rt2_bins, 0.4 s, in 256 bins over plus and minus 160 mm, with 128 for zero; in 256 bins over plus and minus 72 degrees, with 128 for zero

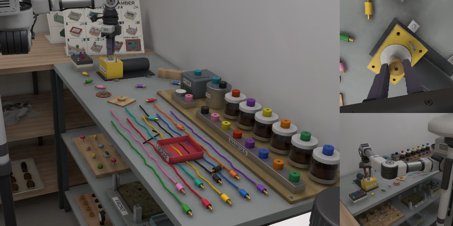R 720 231 116, 0 0 -100, 74 67 0, 24. Base. Camera -174 -1436 680, 54 73 -41, 82 -58 5

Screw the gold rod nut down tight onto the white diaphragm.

0 128 128 124 128 128 128 254 128 128 128
